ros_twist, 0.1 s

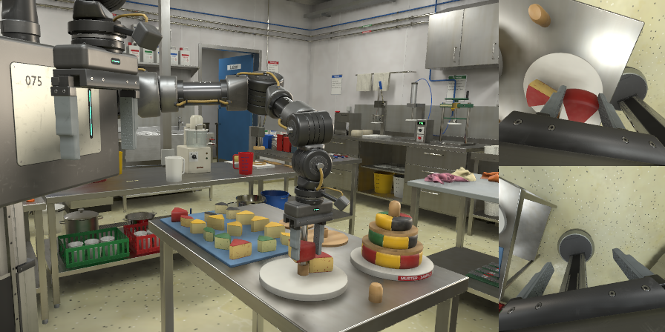R 347 -171 382, 0 0 -100, 0 -100 0, 110. L 560 271 102, -1 0 -100, -63 -78 1, 57. Base. Camera 680 -618 439, -28 95 -15, 96 29 2

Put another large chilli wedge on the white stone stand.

right_twist: {linear: {x: 0.000, y: 0.000, z: 0.000}, angular: {x: 0.00, y: 0.00, z: 0.00}}
right_gripper: {position: 0.110}
left_twist: {linear: {x: 0.115, y: 0.031, z: -0.132}, angular: {x: -0.03, y: -0.02, z: -0.02}}
left_gripper: {position: 0.055}
cmd_vel: {linear: {x: 0.000, y: 0.000}, angular: {z: 0.00}}
